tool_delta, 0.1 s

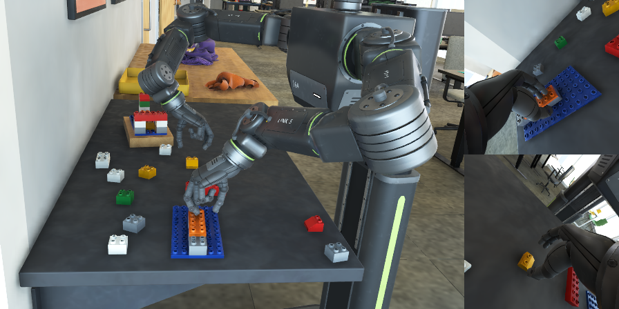R -78 402 1149, 0 100 0, 99 0 11, 51, tips 13 7 105, 20 71 105, 5 72 105, -9 34 55, -19 34 49. L -23 415 811, 0 100 0, 99 0 14, 25, tips 13 -21 104, 20 -59 106, 5 -58 106, -8 -34 55, -18 -33 50. Base. Camera 465, 2 35 94, 100 -7 0

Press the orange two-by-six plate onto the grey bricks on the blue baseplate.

R500501499500500500501t500500500i500500500m500500500r500500499l500500500 L466501491500500500501t500500500i500501499m500500499r500500500l500500500 B500500500
